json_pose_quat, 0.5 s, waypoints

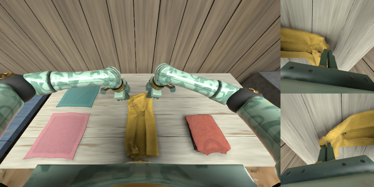R 480 -53 919, 16 26 -95, -99 0 -17, 3. L 477 78 907, 18 -24 -95, 98 0 19, 4. Base. Head 0 52. Camera 137 0 1380, 61 0 -79, 0 -100 0
{"right": {"position": [0.480, -0.053, 0.919], "rotation": [0.150, -0.708, 0.689, 0.031], "gripper": 0.003}, "left": {"position": [0.477, 0.078, 0.907], "rotation": [0.152, 0.708, 0.689, -0.021], "gripper": 0.004}, "base": [0.000, 0.000, 0.000], "head": [-0.001, 0.909]}

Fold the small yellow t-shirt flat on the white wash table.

{"right": {"position": [0.465, -0.053, 0.923], "gripper": 0.006}, "left": {"position": [0.462, 0.077, 0.912], "gripper": 0.007}}
